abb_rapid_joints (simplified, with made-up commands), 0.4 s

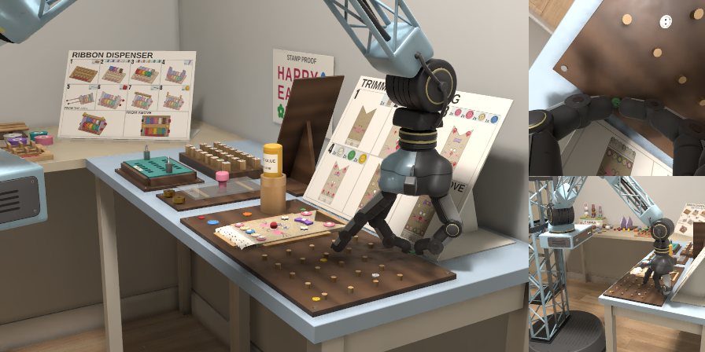R joints 47 49 23 93 -26 43 -130, 684 -367 18, 1 0 -100, -47 88 0, 5, tips 0 -16 158, 30 117 163, 0 12 160, -30 120 161. Torso joints 476. Base. Camera -202 -1001 426, 64 72 -26, 75 -66 0
MoveAbsJ [46.5,48.9,23.2,93.3,-25.7,42.7,-129.5], v10, fine, tool0;
g_MoveTo 4.6;
Set_thumb [0.0,-15.8,157.9];
Set_index [30.3,117.5,162.8];
Set_middle [0.0,12.1,160.1];
Set_ring [-30.3,119.8,161.5];
Set_torso [475.9];
Set_base [0.0,0.0,0.0];

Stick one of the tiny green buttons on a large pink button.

MoveAbsJ [42.8,44.9,23.9,98.1,-24.8,42.2,-124.6], v200, fine, tool0;
g_MoveTo 2.0;
Set_thumb [0.0,-14.7,157.5];
Set_index [30.3,116.9,163.2];
Set_middle [0.0,10.6,159.5];
Set_ring [-30.3,119.7,161.6];
Set_base [-0.2,0.0,0.0];
